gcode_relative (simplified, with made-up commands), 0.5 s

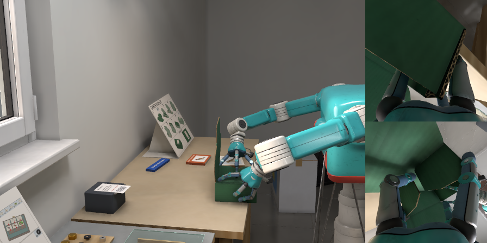R 469 -82 799, -7 67 -74, -6 74 67, 91, tips 0 -36 123, 84 0 118, 0 68 123, -82 0 118. L 448 151 786, 62 -12 -77, -77 8 -63, 90, tips 0 26 122, 16 0 126, 0 -77 119, -2 0 118. Base. Camera 280 1746 1410, 22 -95 -21, -98 -22 -1

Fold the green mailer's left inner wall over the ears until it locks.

T1 G91 G1 X0.0 Y0.0 Z0.0 A0.0 B0.0 C0.0 S90.1
T2 G91 G1 X-0.4 Y0.0 Z-3.7 A0.0 B0.0 C0.0 S91.8
T2 M100 (thumb) 0.0 1.8 0.2
